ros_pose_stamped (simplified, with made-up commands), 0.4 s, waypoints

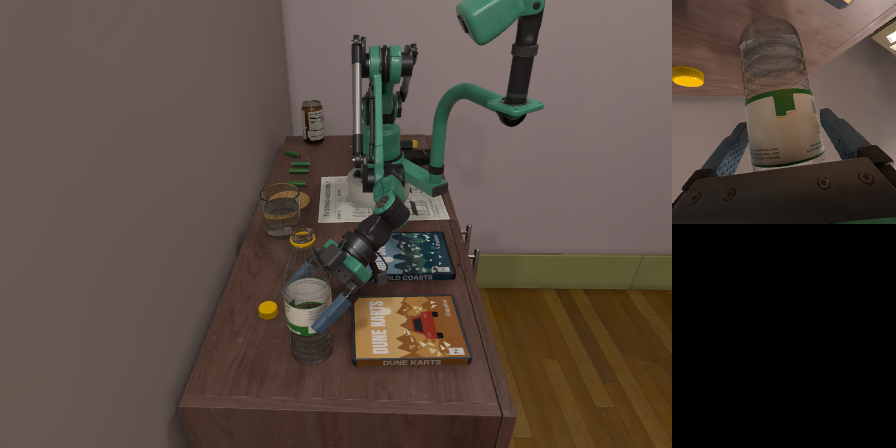R 362 340 89, 84 5 -53, -6 100 1, 76. Camera 555 783 527, -41 -74 -54, -86 51 -4
pose: {position: {x: 0.3621, y: 0.3404, z: 0.0895}, orientation: {x: -0.024, y: 0.875, z: 0.018, w: 0.483}}
gripper: {position: 0.0757}

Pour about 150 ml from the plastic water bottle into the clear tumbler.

pose: {position: {x: 0.3440, y: 0.3385, z: 0.1016}, orientation: {x: -0.023, y: 0.876, z: 0.018, w: 0.482}}
gripper: {position: 0.0760}
